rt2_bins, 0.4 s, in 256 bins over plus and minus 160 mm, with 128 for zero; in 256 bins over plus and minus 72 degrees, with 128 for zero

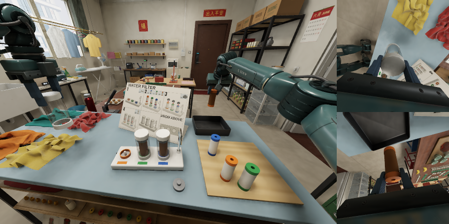R 726 -326 234, 54 -13 -83, 23 97 0, 37. L 510 353 297, -1 1 -100, 100 -5 -1, 55. Base. Head -5 28. Camera 120 -8 432, 88 -8 -46, -9 -100 0

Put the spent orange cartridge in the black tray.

0 132 123 77 127 128 126 192 128 128 128 128 128 128 151 128 128 128 128 128
